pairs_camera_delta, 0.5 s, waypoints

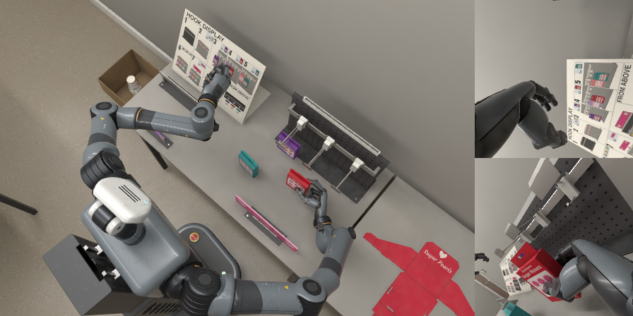R 238 102 1500, -74 -56 36, 65 -72 23, 22, tips 17 26 124, 25 64 125, 6 64 124, -14 43 57. L -83 -293 1465, -31 -58 76, -77 61 16, 54, tips 17 -12 124, 27 -82 125, 6 -82 125, -13 -40 67. Base. Camera 1584, -5 -34 -94

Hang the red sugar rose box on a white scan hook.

R: position x=+22 y=-26 z=+3 rotation rx=+0.2 ry=-0.3 rz=+0.4 grip=-15 thumb thumb_x=+4 thumb_y=+24 thumb_z=-7 index index_x=-1 index_y=-15 index_z=-5 middle middle_x=+0 middle_y=-10 middle_z=-5 ring ring_x=+0 ring_y=+0 ring_z=+0 | L: position x=+0 y=+0 z=+0 thumb thumb_x=+0 thumb_y=+0 thumb_z=+0 index index_x=+0 index_y=+0 index_z=+0 middle middle_x=+0 middle_y=+0 middle_z=+0 ring ring_x=+0 ring_y=+0 ring_z=-1 | base forward=+0 left=+0 turn_left=+0.0
